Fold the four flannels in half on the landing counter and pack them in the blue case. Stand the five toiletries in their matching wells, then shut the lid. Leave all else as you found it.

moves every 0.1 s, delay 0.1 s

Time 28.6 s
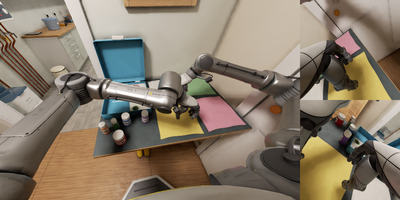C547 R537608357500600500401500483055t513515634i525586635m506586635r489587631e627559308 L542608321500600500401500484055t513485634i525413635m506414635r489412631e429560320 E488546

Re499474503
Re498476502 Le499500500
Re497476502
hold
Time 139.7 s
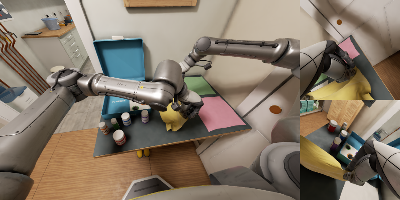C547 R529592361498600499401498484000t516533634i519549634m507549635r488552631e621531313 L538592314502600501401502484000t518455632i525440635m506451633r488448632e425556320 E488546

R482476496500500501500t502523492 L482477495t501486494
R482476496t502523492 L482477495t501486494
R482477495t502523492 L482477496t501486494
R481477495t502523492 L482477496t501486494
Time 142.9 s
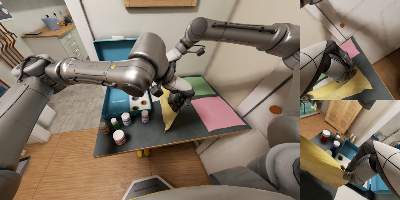C547 R516577359498600500401498483000t516533634i519549634m507549635r488552631e614526318 L524577311501600500401501483000t518455632i525440635m506451633r488448632e413545318 E488546

R515506501t502523492e507505495 L515506501t501486494
R516506502t502523492e506503495 L516506502t501486494
R516505502t502523492 L516505502t501486494
R516504502t502523492 L516504501t501486494
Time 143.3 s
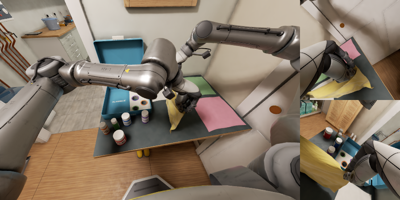C547 R524580360498600500401498483000t516533634i519549634m507549635r488552631e618527314 L532580312501600500401501483000t518455632i525440635m506451633r488448632e420547320 E488546

R516504502t502523492 L516504501t501486494
R516504501t502523492 L516504502t501486494
R515503501t502523492 L515504501t501486494
R513502501t502523492 L513503501t501486494
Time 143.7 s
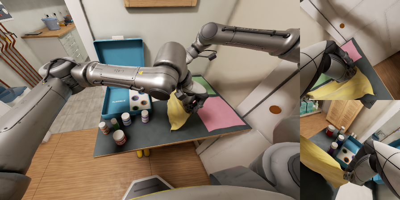C547 R531583361498600500401498483000t516533634i519549634m507549635r488552631e622528311 L539583313501600500401501483000t518455632i525440635m506451633r488448632e427548321 E488546

R509501500t502523492 L509501501t501486494
R506501500t502523492 L506500499t501486494
R503500500t502523492 L503500499t501486494
R501499499t502523492 Lt501486494
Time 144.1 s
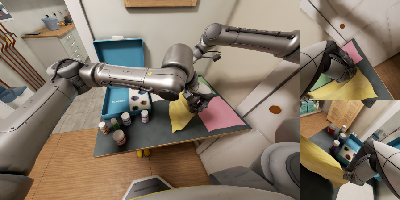C547 R536584362498600500401498483000t516533634i519549634m507549635r488552631e623529309 L544584314501600500401501483000t518455632i525440635m506451633r488448632e432549321 E488546

Rt502523492 Lt501486494
Rt502523492 Lt501486494
Rt502523492 Lt501486494
Rt502523492 Lt501486494
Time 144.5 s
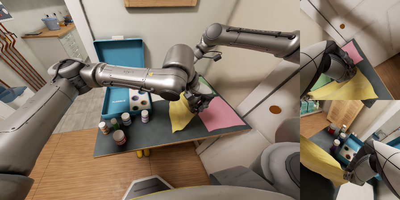C547 R536584362498600500401498483000t516533634i519549634m507549635r488552631e624529309 L544584314501600500401501483000t518455632i525440635m506451633r488448632e432549321 E488546

Rt502523492 Lt501486494
Rt502523492 Lt501486494
R501499499t502523492 L500500499t501486494
R503500499t502523492 L501500499t501486494
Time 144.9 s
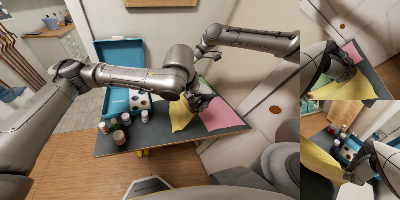C547 R536584362498600500401498483000t516533634i519549634m507549635r488552631e624529309 L544584314501600500401501483000t518455632i525440635m506451633r488448632e432549321 E488546

R506501500t502523492 L503501499t501486494
R508501500t502523492 L504502499t501486494
R510502500t502523492 L505503499t501486494
R511503501t502523492 L506504499t501486494
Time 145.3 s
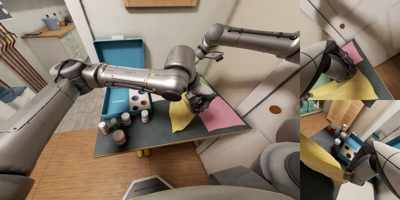C547 R539585363498600500401498484000t516533634i519549634m507549635r488552631e625529308 L546585314501600500401501483000t518455632i525440635m506451633r488448632e433549321 E488546

R512503501t502523492 L506504500t501486494
R512502501t502523492 L505504500t501486494
R512502501t502523492 L505504499t501486494
R511503501t502523492 L505504499t501486494
